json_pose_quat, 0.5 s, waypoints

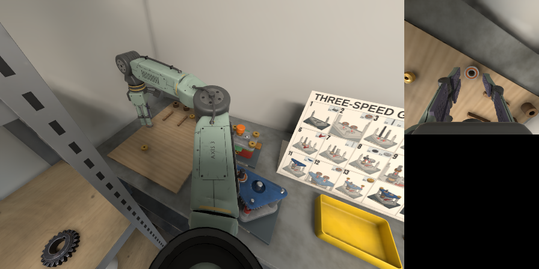R 785 292 60, 0 0 -100, 100 9 0, 45. Base. Head 3 44. Camera 238 4 492, 72 4 -69, 5 -100 0
{"arm": {"position": [0.785, 0.292, 0.060], "rotation": [0.001, 0.674, 0.739, 0.002], "gripper": 0.045}, "base": [0.000, 0.000, 0.000], "head": [0.054, 0.766]}

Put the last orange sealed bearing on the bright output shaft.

{"arm": {"position": [0.786, 0.292, 0.036], "rotation": [0.000, 0.679, 0.735, 0.004]}}
